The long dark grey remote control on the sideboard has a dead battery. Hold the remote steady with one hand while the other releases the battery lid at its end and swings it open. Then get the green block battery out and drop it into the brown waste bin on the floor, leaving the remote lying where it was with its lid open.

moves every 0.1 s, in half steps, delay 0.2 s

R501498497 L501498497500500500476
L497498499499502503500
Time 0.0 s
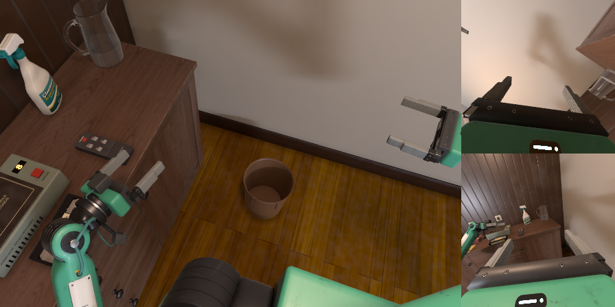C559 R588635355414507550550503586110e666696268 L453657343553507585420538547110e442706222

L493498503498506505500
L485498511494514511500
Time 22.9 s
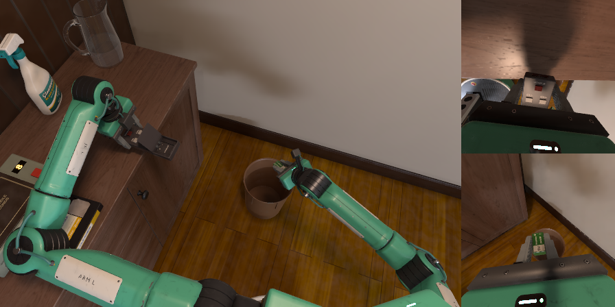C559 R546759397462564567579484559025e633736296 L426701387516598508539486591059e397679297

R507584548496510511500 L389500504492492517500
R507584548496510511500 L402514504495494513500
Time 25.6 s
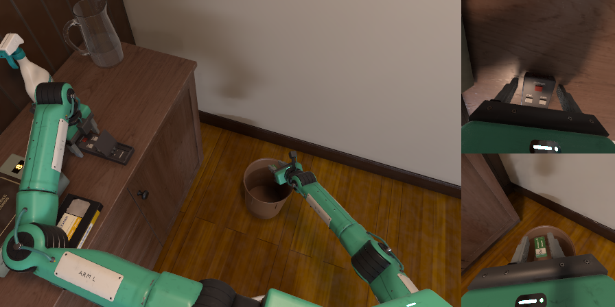C559 R549800421463562569588500548055e602732302 L390714389500600500533500594086e397678297

R504484489 L501478497503500505500
R510470480 L504460498502500510500
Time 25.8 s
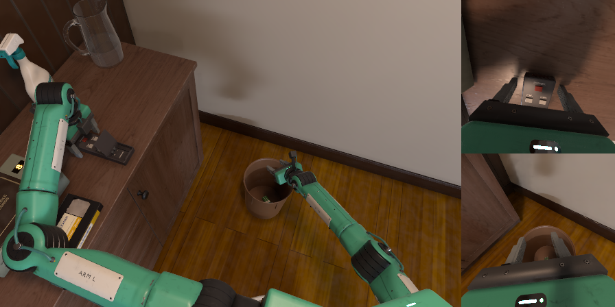C559 R549800421463562569588500548055e602732302 L390714389500600500533500594086e397678297

R518452467 L505434497506500517500
R524434458 L506418495510500526500
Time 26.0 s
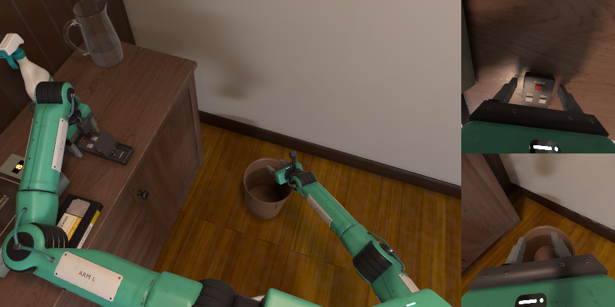C559 R549799421463562569588500548055e605733302 L390712389499600501533500594086e397678297

R526422452 L508422494511500532500
R525420450 L510434493512500534500
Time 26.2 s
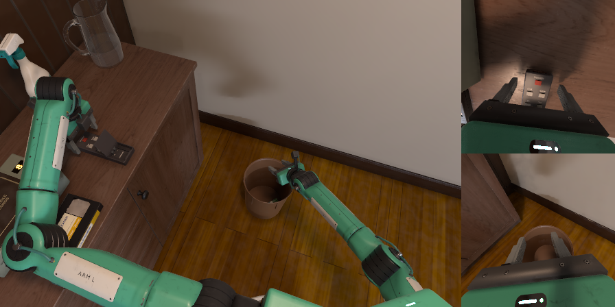C559 R551794417463562569588500547055e613736299 L391706389493600502533500594086e397677297

R524424453 L513438494512500534500
R521436459 L510444493510500531500
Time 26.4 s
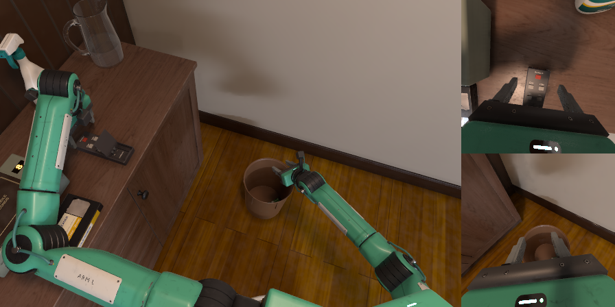C559 R554784411463562570588500547055e627740294 L392696389478597508533500594086e397677297

R514454473 L507458497507500523500
R508474485 L505476496504500514500
